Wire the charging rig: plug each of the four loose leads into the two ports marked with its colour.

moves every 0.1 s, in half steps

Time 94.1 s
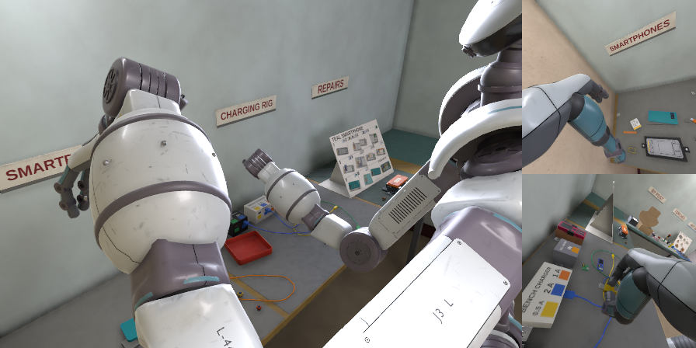C526 R524680550504600506583494555002t524541632i527573635m509555578e581661457 L436583385501600501595500469119t522514652i530370654m506370654e506576282

R439584491499472504500e555528561
R446564511499482504500e536512572
R456544523499492504500e515498571
R471526525e504492555
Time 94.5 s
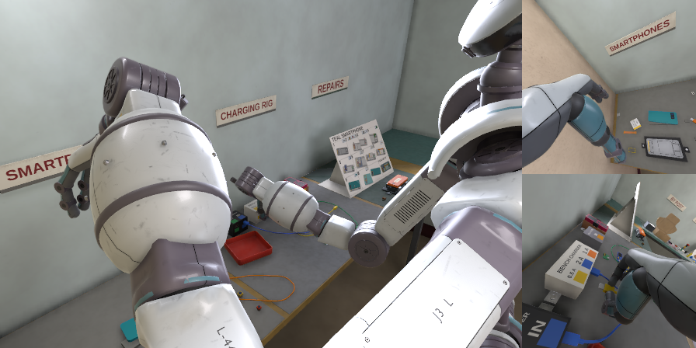C526 R513694550503600506575494566002t524541632i527573635m509555578e588664470 L437583385501600501595500469119t522514652i530370654m506370654e506576282

R482514519e499494534
R493504512
hold
hold
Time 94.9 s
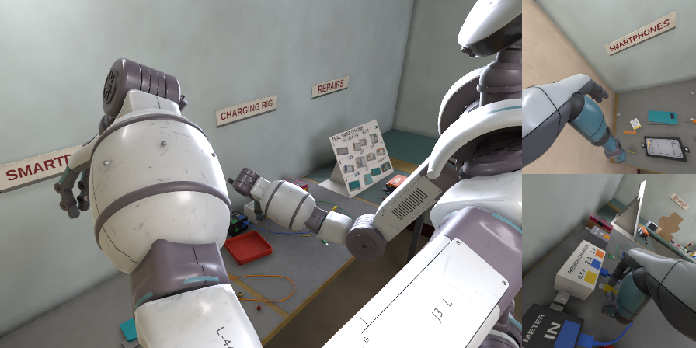C526 R511696552502600505575495566002t524541632i527573635m509555578e588663475 L436583385501600501595500469119t522514652i530370654m506370654e506577282

hold
R497504503500498500500e505500509
R493504506e505498519
R490504509500498500500e505496526
